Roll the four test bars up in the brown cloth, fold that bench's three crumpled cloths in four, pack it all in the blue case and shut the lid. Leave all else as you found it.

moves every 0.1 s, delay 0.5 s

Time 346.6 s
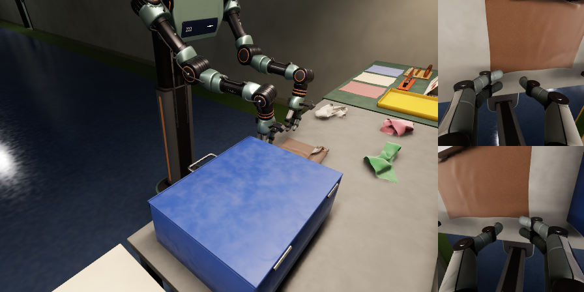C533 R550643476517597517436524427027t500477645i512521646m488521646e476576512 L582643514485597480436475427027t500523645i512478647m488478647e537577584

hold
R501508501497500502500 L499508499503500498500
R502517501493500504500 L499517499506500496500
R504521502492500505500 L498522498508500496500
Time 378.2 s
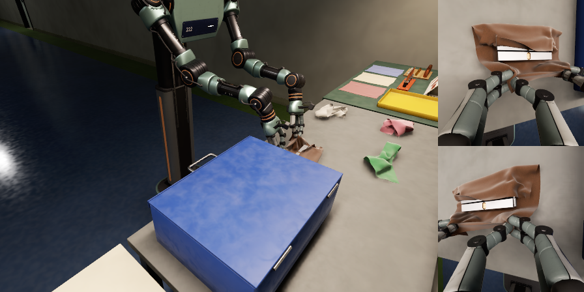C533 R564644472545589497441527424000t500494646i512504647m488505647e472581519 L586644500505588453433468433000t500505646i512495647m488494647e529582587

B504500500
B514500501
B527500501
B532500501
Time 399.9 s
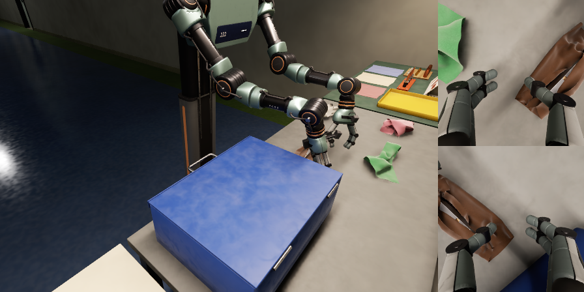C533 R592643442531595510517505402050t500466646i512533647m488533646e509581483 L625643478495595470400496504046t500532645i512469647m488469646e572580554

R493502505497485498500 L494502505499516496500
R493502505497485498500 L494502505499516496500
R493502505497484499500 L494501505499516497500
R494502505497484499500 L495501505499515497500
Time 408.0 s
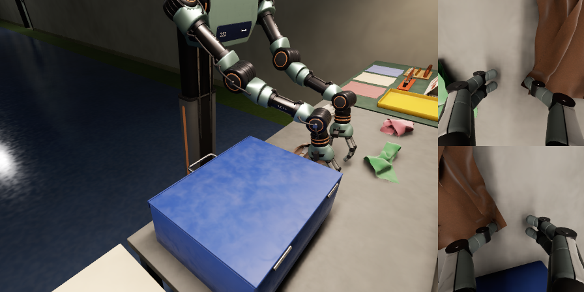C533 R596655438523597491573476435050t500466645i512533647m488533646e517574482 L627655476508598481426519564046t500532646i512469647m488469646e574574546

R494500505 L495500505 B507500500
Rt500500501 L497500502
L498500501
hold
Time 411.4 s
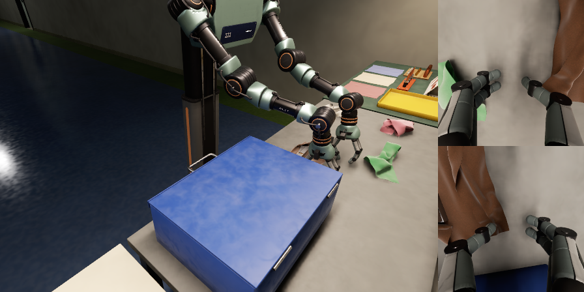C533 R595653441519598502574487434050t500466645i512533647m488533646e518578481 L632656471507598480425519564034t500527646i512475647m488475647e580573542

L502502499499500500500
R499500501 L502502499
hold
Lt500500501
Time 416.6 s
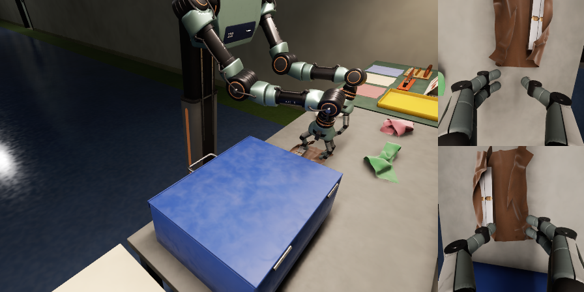C533 R595637461503596529583513446050t500466645i512533647m488533646e523580484 L623637503474596486419486557034t500526645i512475647m488475647e576581561

B497501568
B497501561
B497500552
B497500539
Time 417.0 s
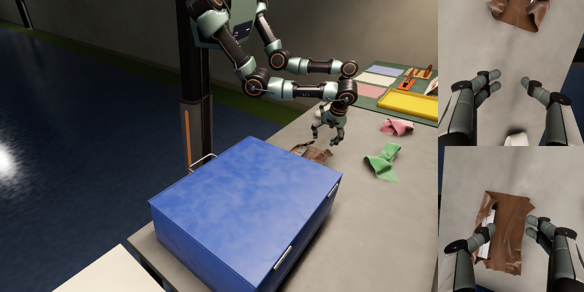C533 R613637487497596529593513466050t500466645i512533647m488533646e537580493 L631637534478596481408486538034t500526645i512475647m488475647e572581580

B498500525
B500501511
hold
hold
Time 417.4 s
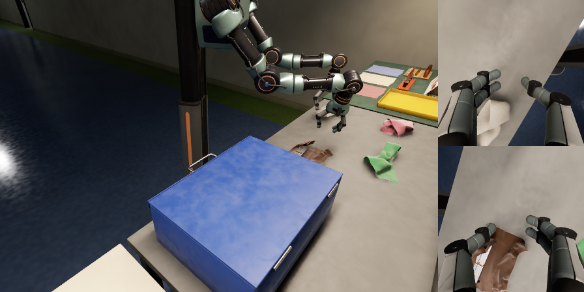C533 R623637510492596527598513483050t500466645i512533647m488533646e547580502 L632637560482596477403486521034t500526645i512475647m488475647e566581594

hold
hold
hold
hold
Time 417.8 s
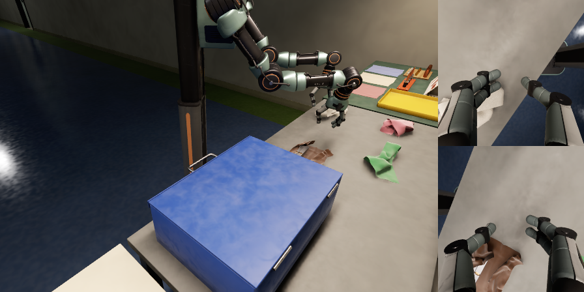C533 R624637516491596527598513487050t500466645i512533647m488533646e550580505 L631637566483596476402486516034t500526645i512475647m488475647e564581598

hold
hold
hold
hold
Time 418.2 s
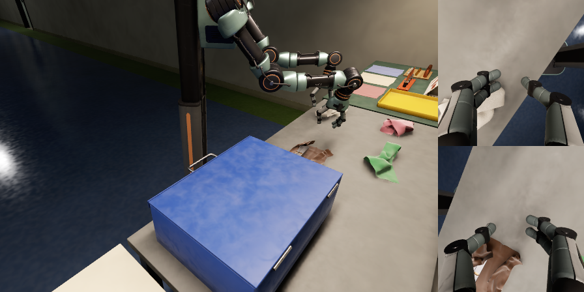C533 R624637516491596527598513487050t500466645i512533647m488533646e550581505 L632637566483596476402486517034t500526645i512475647m488475647e564581598

R485500492497505497500i500499500m500499500
R472501483495510493500t500507499i500494499m500495499
R463502479493512492500t500503500i500496500m500497500
R465501480493512492500t500506499i500495499m500495499
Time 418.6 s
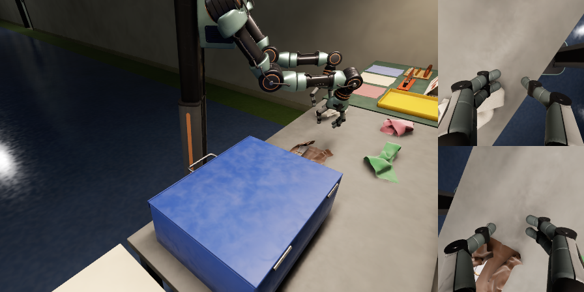C533 R624637516491596527598513487050t500466645i512533647m488533646e550580505 L632637566483596477402486517034t500526645i512475647m488475647e564581598

R465502480493512492500t500513497i500489498m500489498
R467502479493512492500t500502500i500498500m500498500
R467502479493512492500t500497501i500502501m500502501
R466503479493512492500t500493502
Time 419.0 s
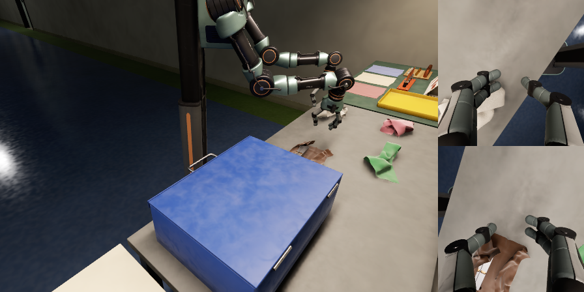C533 R616637510501598522597504476043t500469645i512530646m488530646e536589507 L632637566483596476402486517034t500526645i512475647m488475647e564581598

R465502480494512492500
R466502481494512492500
R466502480493512492500i500501500
R467503480493512492500
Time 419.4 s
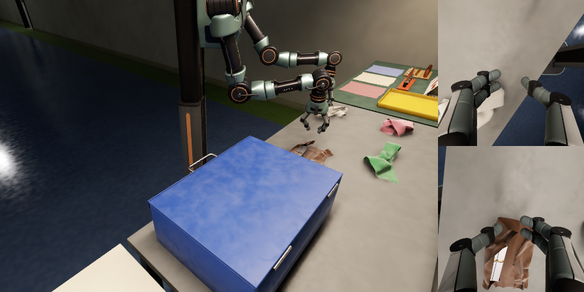C533 R602639501516598511591490459034t500474644i512525646m488526646e515595508 L632637566483596476402486517034t500526645i512475647m488475647e564580598

R468503481493512492500
R469503482494511493500
R480501488496507495500
hold
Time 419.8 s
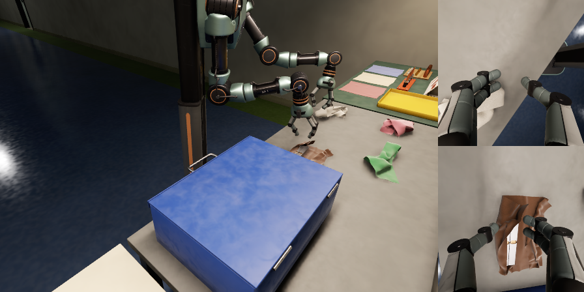C533 R588640492528596498580475445041t500470645i512528647m488529646e494596508 L632637566483596476402486517034t500526645i512475647m488475647e564580598

R499499500
hold
R500500501
R502506501
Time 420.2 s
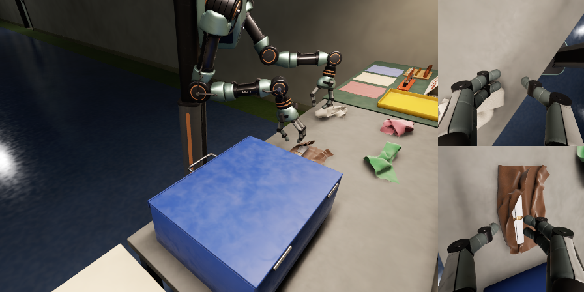C533 R577641485536592486568463437041t500470645i512529647m488529646e478593507 L632637566483596476402486517034t500526645i512475647m488475647e564580598

R505511501
R507513501
R508513501
R508514501
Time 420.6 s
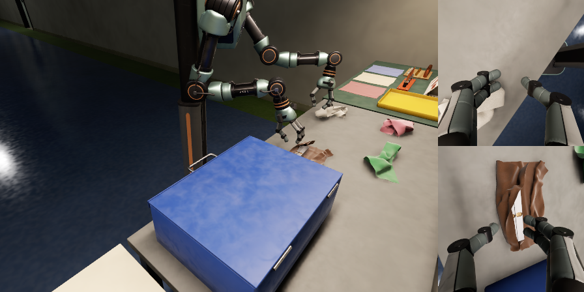C533 R577641485537592485568463437041t500470645i512529647m488529646e477593508 L632637566483596477402486517034t500526645i512475647m488475647e564580598

R507513502
R504508501
hold
hold
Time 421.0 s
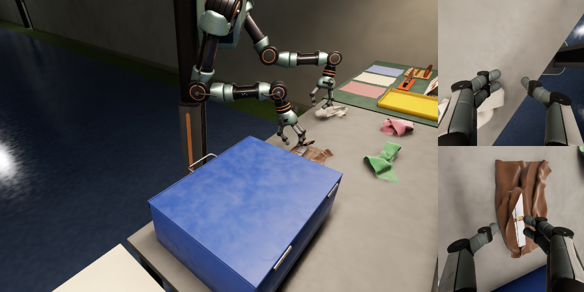C533 R580646485536592485568463437041t500470645i512529647m488529646e480594508 L632637566483596477402486517034t500526645i512475647m488475647e564580598

hold
Rt500504500i500496500m500496500
Ri500495500m500495500
Rt500504500i500495500
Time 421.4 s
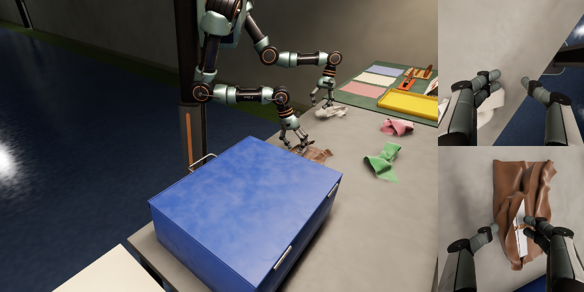C533 R582650485537592485568463437041t500470645i512529647m488529646e482594508 L632637566483596477402486517034t500526645i512475647m488475647e564580598

Rt500504500i500495500m500495500
Rt500504500i500495500m500495500
Rt500504500i500495500
Rt500504500i500495500m500495500
Rt500504500i500495500m500495500
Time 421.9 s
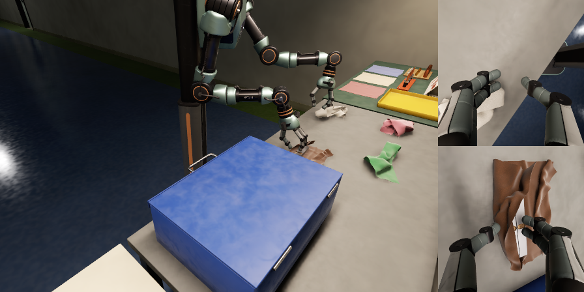C533 R582650485537592485568463437034t500474645i512525647m488525646e482594508 L632637566483596477402486517034t500526645i512475647m488475647e564580598

Rt500504500i500495500
Rt500504500i500495500m500495500
Rt500504500i500495500m500495500
Rt500504500i500495500m500495500
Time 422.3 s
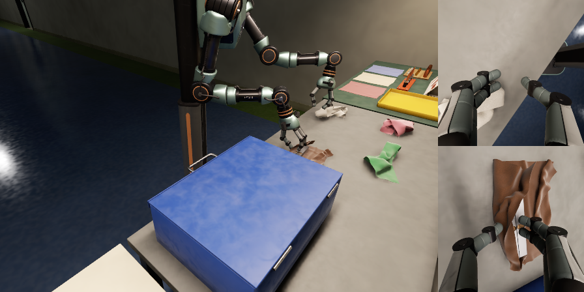C533 R582650485537592485568463437024t500478645i512519647m488520646e482594508 L632637566483596477402486517034t500526645i512475647m488475647e564580598

Rt500504500i500495500m500495500
Rt500504500i500495500m500495500
Rt500504500i500495500m500495500
Rt500504500i500494500m500495500
